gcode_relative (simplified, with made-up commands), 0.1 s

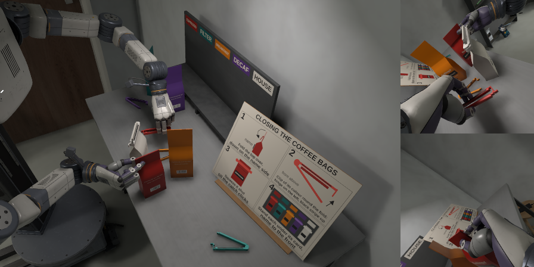R 542 -160 160, 84 53 9, 54 -84 0, 0, tips 15 32 124, 17 49 125, 6 43 69, -10 41 61, -22 41 55. L 565 88 77, 1 1 -100, -30 95 1, 15, tips 15 -29 125, 23 -60 125, 6 -60 126, -10 -41 59, -21 -40 54. Base. Camera 745 -743 891, -2 71 -71, 100 4 1

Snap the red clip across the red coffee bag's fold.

T1 G91 G1 X0.0 Y0.1 Z-2.1
T2 G91 G1 X9.1 Y-10.1 Z20.3 A0.2 B-0.8 C0.3 S0.8
